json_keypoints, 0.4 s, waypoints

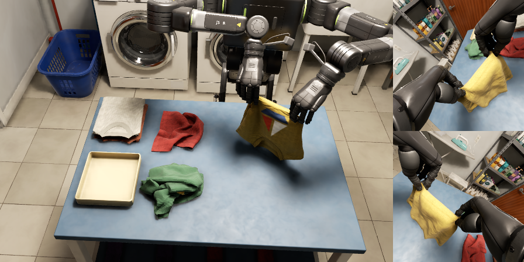R 455 -13 245, 1 10 -99, 99 -15 0, 0, tips 12 48 123, 23 58 127, 2 53 128, -12 47 122, -27 49 109. L 515 117 246, -7 -8 -99, -74 68 0, 0, tips 20 -39 125, 22 -55 127, 5 -52 124, -13 -47 121, -28 -49 109. Base. Camera 1363 -101 1034, -68 -7 -73, -12 99 2
{"right": {"points": [453.1, -24.5, 364.8, 444.9, -11.2, 245.4, 464.7, -14.1, 245.4], "thumb": [12.3, 47.9, 122.8], "index": [22.6, 58.3, 126.6], "middle": [2.2, 52.9, 128.5], "ring": [-12.4, 46.9, 121.8], "little": [-27.2, 48.7, 109.3]}, "left": {"points": [523.6, 126.1, 365.1, 508.0, 123.7, 245.7, 522.7, 110.2, 245.7], "thumb": [19.7, -39.4, 124.8], "index": [21.6, -55.0, 127.0], "middle": [4.6, -52.2, 124.4], "ring": [-12.8, -46.6, 121.4], "little": [-27.8, -49.0, 109.2]}, "base": [0.0, 0.0, 0.000]}

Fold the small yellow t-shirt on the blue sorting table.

{"right": {"points": [479.1, -54.4, 372.0, 467.4, -43.4, 252.7, 487.2, -40.4, 252.7], "thumb": [22.0, 87.6, 95.8], "index": [19.0, 29.5, 112.2], "middle": [5.2, 34.1, 117.6], "little": [-27.1, 48.6, 109.3]}, "left": {"points": [503.1, 110.9, 371.9, 488.8, 103.8, 252.5, 506.8, 95.2, 252.6], "thumb": [22.1, -85.4, 95.3], "index": [17.7, -22.1, 109.5], "middle": [5.2, -40.8, 118.3], "ring": [-12.8, -46.5, 121.3], "little": [-27.8, -48.9, 109.3]}, "base": [0.0, 0.1, 0.000]}
